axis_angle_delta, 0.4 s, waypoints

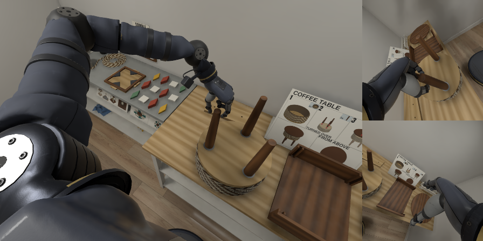R 442 -303 1451, 0 0 -100, 100 0 0, 96, tips 15 -12 123, 21 106 124, 4 106 125, -13 107 122, -28 104 102. L 512 189 1172, -1 1 -100, -20 98 1, 19, tips 15 -23 124, 15 -71 126, 7 -43 73, -10 -40 64, -21 -39 58. Base. Head 37 52. Camera 110 46 1640, 49 37 -78, 60 -80 0

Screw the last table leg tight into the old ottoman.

right position: 0.0 -0.1 0.0; thumb: 0.0 0.0 0.0
left position: -0.1 -0.1 0.0; rotation: -0.01 -0.01 1.00 28.0; gripper: 1.9; thumb: 0.0 0.0 0.0; index: 0.0 0.0 0.0; middle: 0.0 -0.1 0.1; ring: 0.0 0.0 0.1; little: 0.0 0.0 0.0
base: 0.0 0.0 0.0
head: -0.1 0.0
